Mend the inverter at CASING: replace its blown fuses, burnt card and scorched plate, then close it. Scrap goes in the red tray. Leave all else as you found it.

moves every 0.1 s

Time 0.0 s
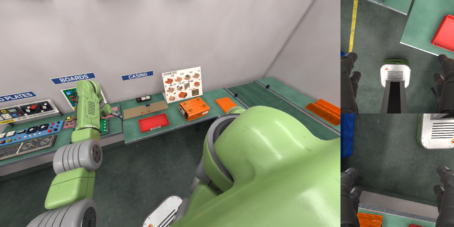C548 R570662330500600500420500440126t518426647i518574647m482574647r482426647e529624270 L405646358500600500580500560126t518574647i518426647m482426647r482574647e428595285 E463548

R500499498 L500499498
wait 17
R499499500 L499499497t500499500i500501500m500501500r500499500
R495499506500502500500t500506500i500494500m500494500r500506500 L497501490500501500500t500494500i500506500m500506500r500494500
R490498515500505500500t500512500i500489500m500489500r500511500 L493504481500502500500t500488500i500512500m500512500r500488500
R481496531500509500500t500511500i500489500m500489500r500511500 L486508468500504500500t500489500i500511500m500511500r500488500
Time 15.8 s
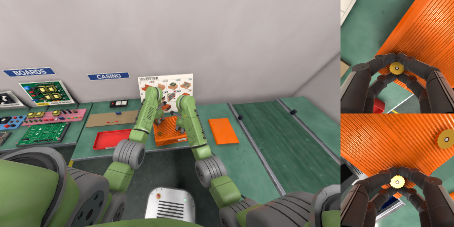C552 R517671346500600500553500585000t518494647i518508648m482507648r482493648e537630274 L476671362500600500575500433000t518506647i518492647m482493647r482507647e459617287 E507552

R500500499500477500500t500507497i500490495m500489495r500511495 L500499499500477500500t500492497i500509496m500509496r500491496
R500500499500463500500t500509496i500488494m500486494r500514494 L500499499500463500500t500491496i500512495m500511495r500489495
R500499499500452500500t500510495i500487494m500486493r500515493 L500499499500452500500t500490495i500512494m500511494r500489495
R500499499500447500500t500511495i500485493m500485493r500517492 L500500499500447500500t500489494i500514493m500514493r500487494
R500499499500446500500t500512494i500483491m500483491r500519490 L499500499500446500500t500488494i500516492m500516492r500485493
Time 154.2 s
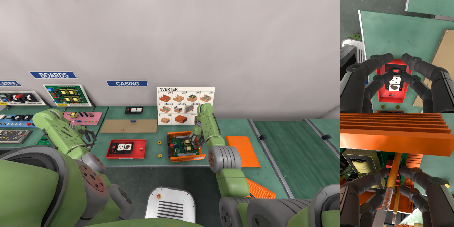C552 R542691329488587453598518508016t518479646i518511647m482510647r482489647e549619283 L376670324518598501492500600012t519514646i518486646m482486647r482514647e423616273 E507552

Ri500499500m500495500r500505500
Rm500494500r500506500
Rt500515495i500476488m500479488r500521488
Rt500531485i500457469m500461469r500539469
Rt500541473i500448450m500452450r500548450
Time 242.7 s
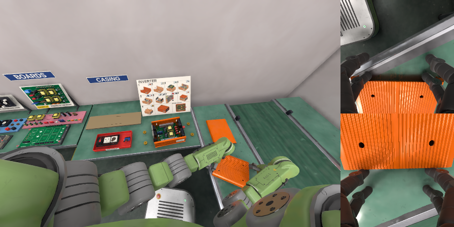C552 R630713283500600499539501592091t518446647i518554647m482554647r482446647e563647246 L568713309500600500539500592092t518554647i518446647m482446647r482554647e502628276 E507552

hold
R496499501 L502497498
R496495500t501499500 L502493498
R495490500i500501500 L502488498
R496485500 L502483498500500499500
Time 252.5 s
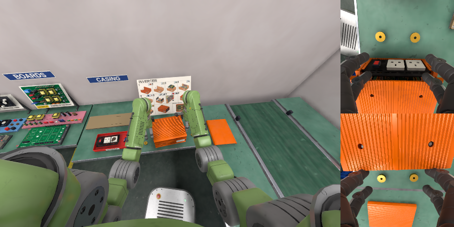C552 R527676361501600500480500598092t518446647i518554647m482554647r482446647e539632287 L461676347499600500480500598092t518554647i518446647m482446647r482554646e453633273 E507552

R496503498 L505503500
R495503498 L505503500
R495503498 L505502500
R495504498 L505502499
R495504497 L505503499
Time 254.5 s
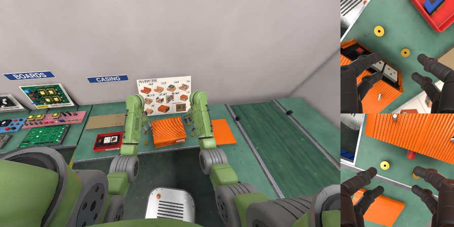C552 R536676358500600500447500585057t519460647i518533647m482532647r482469647e543633284 L452676353500600500420500560056t518540647i518468647m482468647r482533647e451634278 E507552

R508504493500487500500t500512500i500495500m500495500r500505500 L492501510500473500500t500488500i500506500m500505500r500495500
R507504495500486500500t500512500i500495500m500496500r500504500 L493503509501473501500t500488500i500505500m500504500r500495500
R506505495500486499500t500507498i500489497m500488497r500512497 L493505507501473501500t500498499i500505499m500505499r500495499
R504506496500487500500t500518494i500469489m500470489r500530489 L494507506500473500500t500495498i500513497m500514497r500486497
R503508497500487500500t500504499i500496499m500495499r500504499 L495509505500473500500t500498500i500503500m500502500r500498500
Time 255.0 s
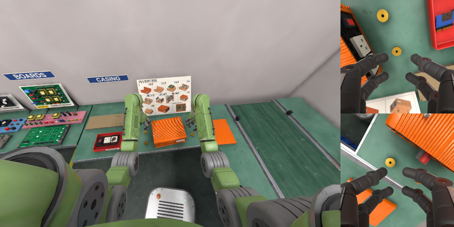C552 R539679356500600500427500568014t519481644i518510641m482510641r482491641e544634282 L449679358500600500401500513032t518528646i518480645m482480645r482520645e449637283 E507552

R503509498500486500500t500497502i500510503m500511503r500489503 L497511504501473500500t500491499i500508498m500507498r500493498
R503510497500486500500 L497513503501473500500t500499501i500494501m500494501r500506501
R502510497500487500500 L498514502500473500500i500494501r500505501
R502510498500487500500t500499500i500503501 L498514501500474500500
R501510498500487500500m500501500 L499513501501476500500m500497501
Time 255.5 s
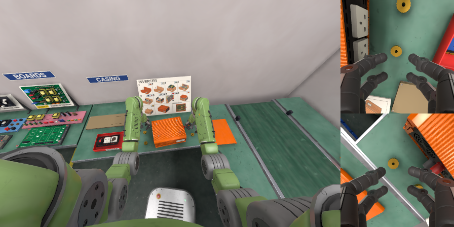C552 R540685355500600499412501547036t519474647i518526646m482526646r482475646e545636280 L447686360500600500407500463034t518526647i518475647m482475646r482525646e449641284 E507552

R502511498501487500500 L499511501501479500500
R501511498501486500500 L499508500500485500500
R501510498500487500500 L500504499500490500500
R501506499500492500500 L500501499
R501501499
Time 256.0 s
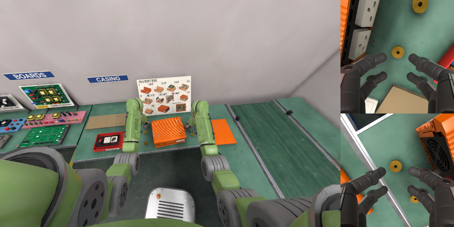C552 R540690355500600500404500529036t519474646i518526647m482526646r482474646e545637279 L447690360500600500417500445035t518526647i518475647m482474647r482525646e449642284 E507552

hold
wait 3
R501499499 L501499498
hold
hold
hold
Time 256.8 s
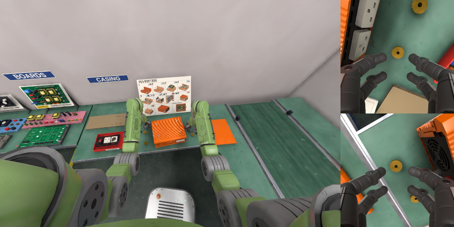C552 R540690355500600500404500529036t519474646i518526647m482526646r482474646e545637279 L447690360500600500416500445035t518526647i518475647m482474647r482525646e449642284 E507552

R502510499 L500510499
R502521499t500502500i500497500m500498500r500502500 L500520500t500497500i500503500m500503500r500498500
R502521499t500508500i500492500m500492500r500508500 L500520500t500492500i500508500m500508500r500492500
R501515500t500511500i500488500m500488500r500511500 L500515500t500488500i500512500m500512500r500489500
R500508499t500511500i500489500m500489500r500511500 L500508499t500490500i500511500m500511500r500489500
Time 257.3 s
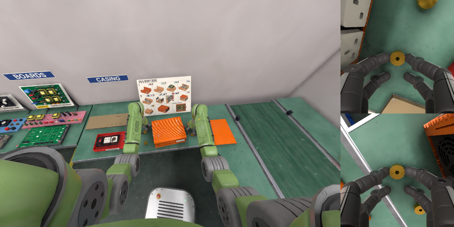C552 R541698355500600500404500529021t519481647i518519647m482517647r482482647e545639278 L447698360500600500416500445021t518518647i518482647m482483647r482517646e449644283 E507552

Rt500502499i500495498m500496498r500504498 L500502498t500498498i500504498m500504498r500497498
Rt500507496i500488495m500492496r500508496 Lt500493496i500511495m500508496r500493496
Rt500512494i500481491m500487493r500514493 Lt500489494i500519491m500513493r500487493
Rm500487494 Li500518492r500489495
Rt500514495i500480492m500490496r500510496 Lt500486495i500519493m500509496r500491497
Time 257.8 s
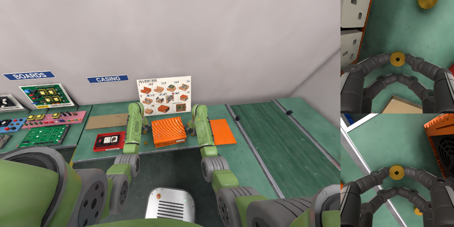C552 R541698355500600500404500529019t519482646i518517646m482506642r482494642e545639278 L447698360500600500416500445019t518518646i518483646m482494642r482507642e449644283 E507552

Ri500481493
Rm500493498 L500499499
R500494499m500493497r500507497 L500494499
R500489499 L500489499
R501483499 L500483499
R501480499 L501480499
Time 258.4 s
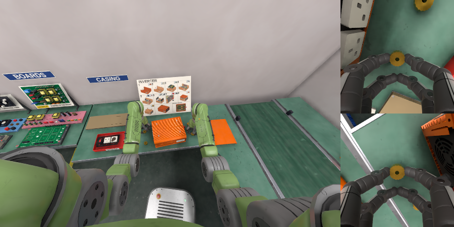C552 R541694355500600500404500529019t519483646i518518646m482506642r482494642e545639278 L447694360500600500416500445019t518517646i518482646m482494642r482506642e449643283 E507552

R500486499 L501485499
hold
R500499499 Li500520492
hold
R500498499500499500500 L500499500500499500500
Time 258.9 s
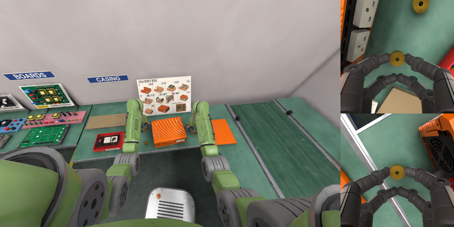C552 R541691355500600500404500529019t519483646i518518646m482506642r482494642e545638278 L447691360500600500416500445019t518517646i518482646m482494642r482506642e449643284 E507552

R500496499500493500500 L500497499500498500500
R500493498500484500500 L500495498500496500500
R499487497500471500500 L501492498500491500500
R498482497500460500500 L502488499500487500500
R497479497500453500500 L502484499500482500500
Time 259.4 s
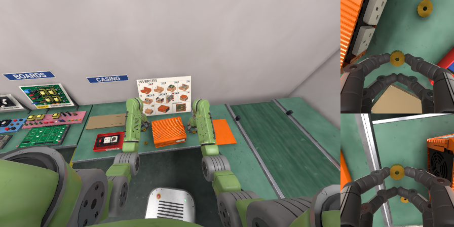C552 R540686355500600500401500488019t519483646i518518646m482506642r482494642e545636278 L447688360500600500424500435019t518517646i518482646m482494642r482506642e449642284 E507552

R497478497499451500500 L502481499500478500500
R497477497499450500500 L503478499500476500500
R497478497500449500500 L503477498500475500500
R497479496500449500500 L504478498500474500500
R496481495500450500500 L504478498500473500500
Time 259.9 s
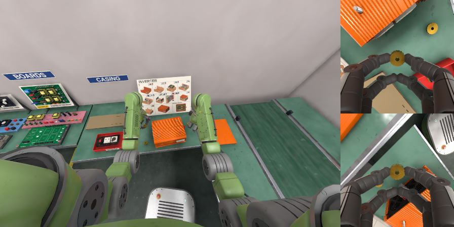C552 R539674353500600500451500413019t519483646i518518646m482506642r482494642e544629278 L449677360500600500461500408019t518517646i518482646m482494642r482506642e449639286 E507552

R494483494500450500500 L505480498500473500500
R492486493500450500500 L507483498500474500500
R490489492499449500500 L509486498500474500500
R489492491499450500500 L512488497500474500500
R488495489500450500500 L515492496500474500500
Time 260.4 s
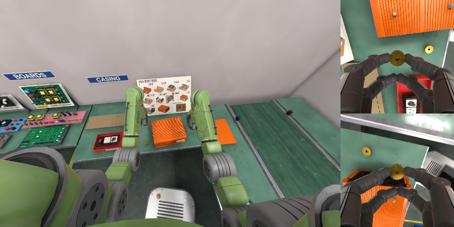C552 R534667350500600499542499409019t519483646i518518646m482506642r482494642e543622276 L453668359500600500510500401019t518517646i518482646m482494642r482506642e451634287 E507552

R485497488500449500500 L517495496500474499500
R484500487500450501500 L519498496500474499500
R483501486500450501500 L520500495500475500500
R483502486500450500500 L518502495500479500500
R483502487500451500500 L515502496500482500500
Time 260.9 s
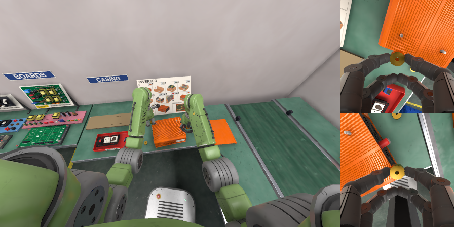C552 R525668344500600500598500482019t519483646i518518646m482506642r482494642e541619269 L463668357500600500554500416019t518517646i518482646m482494642r482506642e454633286 E507552

R484501488500455500500 L512501497500485499500
R487501489500461501500 L509500498500488499500
R491501492500473501500 L507500498500493500500
R495500495500484500500 L504500498500496500500
R498500497500492500500 L502499499
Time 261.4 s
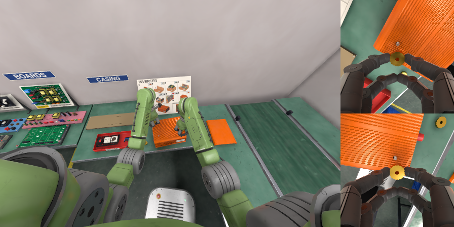C552 R519668339500600500591500542019t519483646i518518646m482506642r482494642e539617266 L467669357500600500569500428019t518517646i518482646m482494642r482506642e456634286 E507552

hold
hold
hold
R500500500500496500500 L503502502500501500500
R500501503500490500500 L506506505500503500500
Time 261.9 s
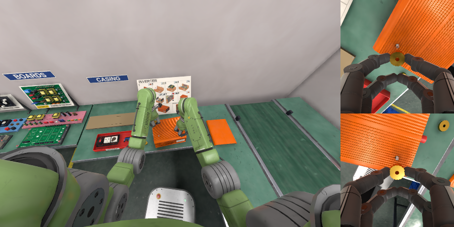C552 R518669340500600500587500549019t519483646i518518646m482506642r482494642e539617266 L468669358500600500569499427019t518517646i518482646m482494642r482506642e456634286 E507552

R500504507500482500500 L506507505501503501500
R499507509500477500500 L505507504501502500500
R499508507501481500500 L503506501
R500507503501488500500 L501505499500501500500
R500506500500494500500 L500504498
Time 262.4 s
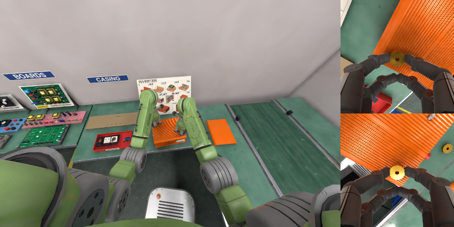C552 R518673343500600500569500573019t519483646i518518646m482506642r482494642e539617269 L470674359500600500566500425019t518517646i518482646m482494642r482506642e457637287 E507552

R500506499e500498501 L500504499
R500506499 L500504499
R501506499 L500504499
R501504499 L500503499
hold
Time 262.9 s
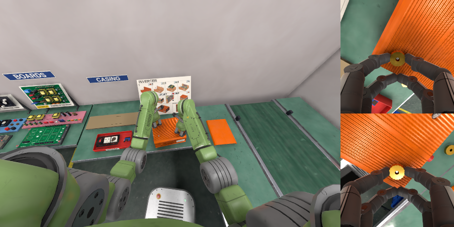C552 R518676343500600500568500573019t519483646i518517646m482506642r482494642e539617269 L470676359500600500566500425019t518517646i518483646m482494642r482506642e457638287 E507552

hold
Rt500510497i500485495m500495498r500505498 Lt500490496i500515494m500505498r500495498
Rt500504499i500495498m500498499r500502499 Lt500497499i500505498m500502499r500498499
Rt500499500i500501500m500501500r500499500 Lt500501500i500499500m500499500r500501500
Ri500501500m500501500r500499500 Lt500501500i500499500m500499500
Rt500498500i500502500m500502500r500498500 Lt500502500i500498500m500498500r500502500
Rt500498500i500502500m500502500r500498500 Lt500502500i500498500m500498500r500503500
Rt500494500i500505500m500508501r500492501 Lt500505500i500495500m500492501r500508501
Rt500495500m500512503r500488503 Lm500488503r500512503
Rt500498500m500512503r500488503 Lt500502500m500488503r500512503
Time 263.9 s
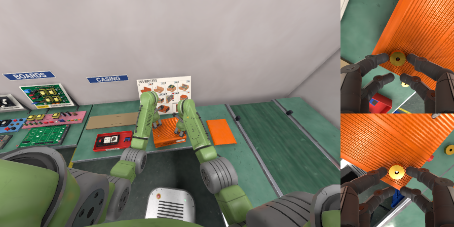C552 R518676343500600500568500573032t519475647i518523647m482514644r482486644e539617269 L470676359500600500566500425031t518524646i518477646m482486644r482514643e457638287 E507552

Rm500509503r500491503 Lm500491503r500509503
hold
Rm500503501r500497501 Lm500497501r500503501
Rm500502500
R499499500 L501499500
R498499501500499500500r500499500 L503499501m500499500
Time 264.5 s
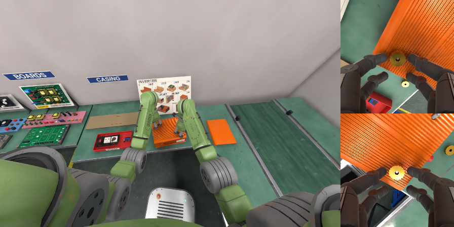C552 R518676344500600500568500573033t519476647i518524647m482524646r482476647e538617269 L470676360500600500566500425032t518524646i518476646m482476646r482524646e457638288 E507552

R495499503500498500500 L505499503500501500500
R493499505501497500500 L507498505500502500500
R494499505500497500500 L507498506500503500500
R496499504500498500500 L505499504
R498499502 L503499501
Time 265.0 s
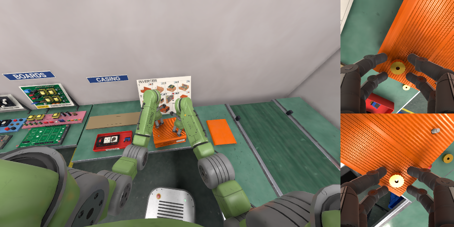C552 R515675346501600500565500576033t519476647i518524647m482524646r482476647e537616272 L473676362500600499564500423032t518524646i518476646m482476647r482524646e458637290 E507552

hold
R500499498 L500498498501500500500
Rt500503500i500497500m500498500r500503500 L500498499t500498500i500502500m500503500r500498500
Rt500505500i500495500m500495500r500505500 Lt500495500i500508500m500505500r500495500
Rt500505500i500495500r500505500 Li500505500
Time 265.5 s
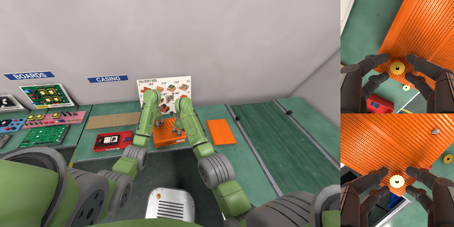C552 R515675346500600500565500576026t519479647i518521647m482521646r482479647e537616272 L473675362500600500564500423025t518521646i518480647m482479647r482521646e458637290 E507552

Rt500505500i500495500m500495500r500505500 Lt500495500i500505500m500505500r500495500
Rt500505500i500495500m500495500r500505500 Lt500495500i500505500m500505500r500495500
Ri500495500m500495500r500505500 Li500504500m500505500r500496500
Rt500504498i500493498m500494498r500506498 Lt500496499i500506498m500506498r500494498
Rt500501500i500498500m500498500r500502500 Lt500499500i500501500m500502500r500498500
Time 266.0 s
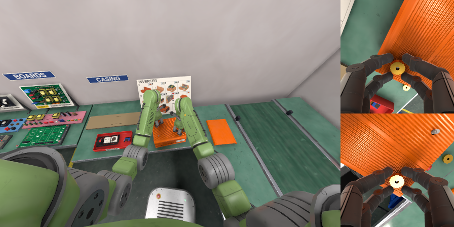C552 R515675346500600500565500576011t519486646i518513646m482514646r482486646e537616272 L473675362500600500564500423012t518514646i518487646m482486646r482514646e458637290 E507552

Lt500496499i500507498m500507498r500494498
Ri500502501m500501501r500499501 Lt500501501i500499501m500499501r500501501
Li500498501
hold
hold
Rt500505500i500495500m500495500r500505500 Lt500494500i500505500m500504500r500496500
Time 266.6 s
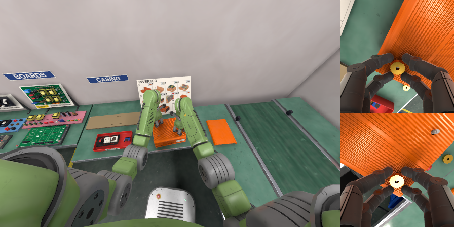C552 R515675346500600500565500576013t519485647i518515647m482515646r482486647e537616272 L473675362500600500564500423013t518515647i518486646m482486646r482514646e458637290 E507552

Li500505500
Rt500505500i500495500m500495500r500505500 Lt500494500i500505500m500505500r500495500
Rt500505500i500495500m500495500r500505500 Lt500494500i500505500m500505500r500495500
Rt500505500i500495500m500495500r500505500 Li500505500m500505500r500495500
Rt500505500i500495500m500495500r500505500 Lt500499499i500505500m500505500r500495500
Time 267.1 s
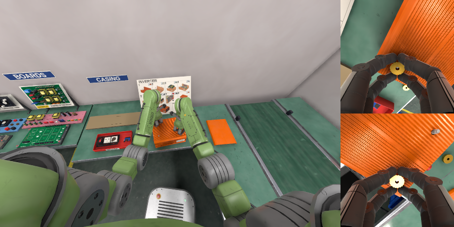C552 R515675346500600500565500576000t519493647i518508647m482508647r482492647e537616272 L473675362500600500564500423000t519507648i518492647m482492647r482508647e458637290 E507552

Rt500504497i500493496m500494496r500507496 Lt500495497i500506497m500506497r500494497
Rt500509495i500486492m500487493r500514492 Lt500489495i500514493m500513493r500487493
Rt500510494i500483491m500485492r500516491 Lt500486493i500516491m500516491r500484491
Rt499511495m500485493r500516492 Lt500487494m500515492
R500499499500506500500 L500499498500506500500r500486493
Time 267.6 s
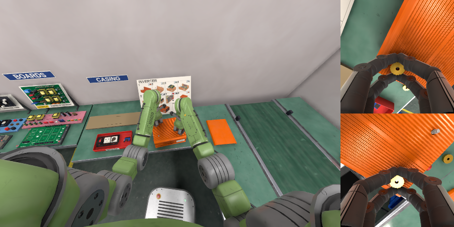C552 R515676346500600500566500575000t519495646i518506646m482505645r482494646e537616272 L473676362500600500563500422000t519505646i518495646m482494646r482505645e458637290 E507552

R500499499500516500500 L500499499500517500500
R500499499500530500500t500510495 L500499499500530500500
R500499499501544500500 L500499499500543500500
R501499499501551500500t500510495i500484492m500484492r500517492 L501499499500551500500m500513493r500487493
R500499499500553500500t500511495i500484492m500484492r500516492 L500499499500554500500t499489494i500516491m500515492r500484492
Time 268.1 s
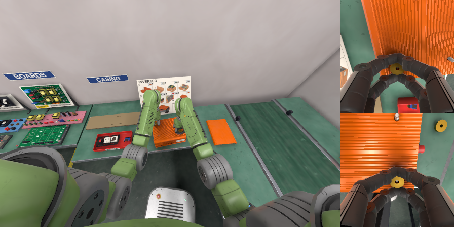C552 R515676346500600500599500513000t519496646i518503645m482503645r482497645e537619272 L473676362500600500496500400000t519503645i518496645m482497644r482505645e458635290 E507552

R500499499500554500500t500513493i500482490m500482490r500518490 L500499499500554500500t499487493i500519490m500517491r500482490
R500499499500554500500t500514493i500481490m500481489r500520489 L500499499500554500500i500520489m500518490r500481489
R500499499501554500500i500481489m500480489 L500499499500554500500t500487493
R500499499501554500500 L500499499500554500500
R500499499500555500500t499515492 L500499499500554500500
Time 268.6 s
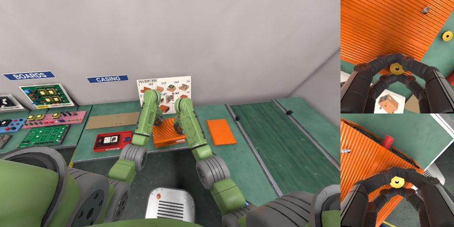C552 R515676346500600500563500423000t519495646i518502645m482504645r482497645e537624273 L473676362500600500413500451000t519503645i518495646m482498644r482505645e458632289 E507552

R500499500500554500500 L500499499500554500500
R500499500500554500500 L500499499500554500500
R501499499500554500500 L500499499500554500500
R501499499500554500500 L500499499500554500500
R501500499500554500500 L500499499500555500500r500480489
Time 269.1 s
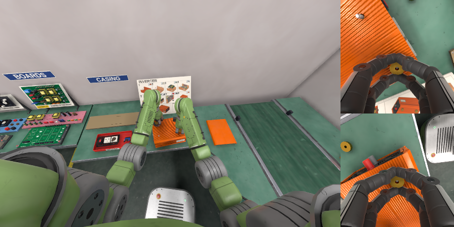C552 R515676346500600500467500406000t519495646i518502644m482505646r482497645e537629274 L474676362500600500413500549000t519502645i518494646m482498644r482505645e458629288 E507552

R501500500500554500500 L500499499500554500500
R501499499500554500500 L500499499501554500500
R500499499500554500500 L500499499501554500500
R500500499500554500500 L500499498500554500500i500523487
R501500499500554500500 L500500498500554500500
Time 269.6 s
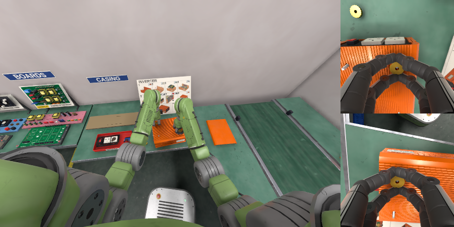C552 R515676346500600500402500478000t518494647i518502644m482506647r482498645e536633275 L473676362500600500496500600000t519503646i518493647m482498644r482506646e458625287 E507552

R501500499500555500500m500477487 L500500499500554500500
R500499499500555500500i500482490 L500499499500554500500
R500499499500554500500 L500499499500555500500
R500500499500553500500 L500500499500554500500r500478488
R500500499500554500500 L500500499501554500500
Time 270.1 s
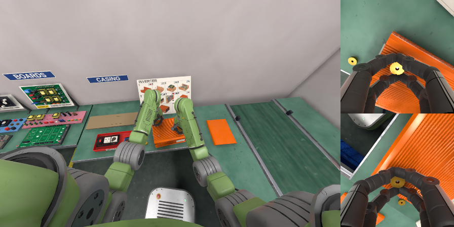C552 R515676346500600500431500572000t518494647i518501644m482507647r482497645e536636276 L473676362500600500583500556000t519503646i518493647m482498644r482507646e458621287 E507552

R500499499500554500500 L500499499501554500500
R501499499500554500500 L500499499500554500500
R501500499500549500500t500515492i500485492m500479488r500517490 L500500499500549500500t499488494i500521489m500515492r500480490
R501500499500541500500t500507495i500495497m500490494r500506496 L500500499500541500500t499497497i500510494m500505497r500490495
R501499499500529500500t500497498i500508501m500502498r500493500 L500499499500529500500t499508500i500498499m500493501r500502499
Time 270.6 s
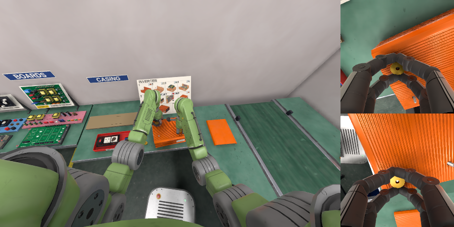C552 R515676346500600499511500599000t518493646i518501644m482508646r482496645e536639277 L473676362500600500596500472000t519504645i518493646m482496644r482508646e458617286 E507552

R501499499501517500500t500493500i500513503m500507500r500489502 L500499499500517500500t500511501i500493500m500489502r500507500
R501499499501502500500 L501499499500502500500
R500499499500486500500i500511503r500493502 L501499499500486500500m500493502
R500500499500469500500i500505501r500497500 L501499499500470500500
R500499499500455500500i500501500r500499500 L500499499500455500500m500499500
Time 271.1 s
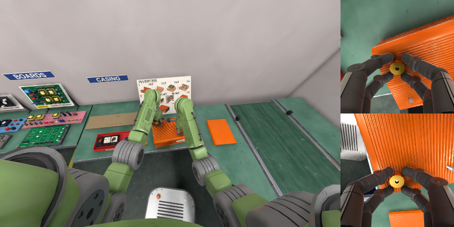C552 R515676346500600500488500599013t518486647i518515647m482514647r482486647e535639277 L473676362500600500600500494012t519514647i518486647m482486647r482514647e458618287 E507552

R500499499500448500500 L500500499500447500500
R500499499500446500500 L500499499500445500500
R501499499500445500500 L500499499500445500500
R501500498500445500500 L500499499501445501500
R500499498500445500500 L501499498500445500500
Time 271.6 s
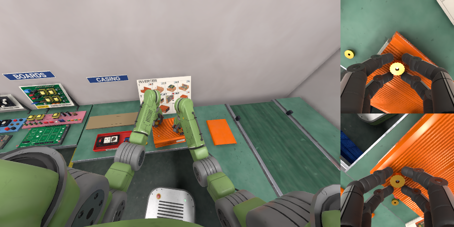C552 R515676346500600500409500542013t518486647i518515647m482514647r482486647e536636276 L473676362500600500556500583013t519515647i518486647m482486646r482514647e458622287 E507552

R500499499500445500500 L501499498500445500500
R500499499500445500500 L500499499500445500500
R500499499500445500500 L500499500500445500500
R500500499500444500500 L500499499500445500500
R501500499500444500500 L500500499500445500500
